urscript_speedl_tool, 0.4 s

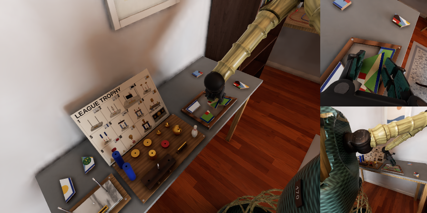R 257 680 667, 26 86 44, 85 1 -53, 56. Camera 755, -6 74 67, 100 8 0

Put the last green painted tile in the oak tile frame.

speedl(in_tool([-0.049, 0.053, 0.015, -0.27, 0.00, 0.44]), a=5)
rq_move(146)
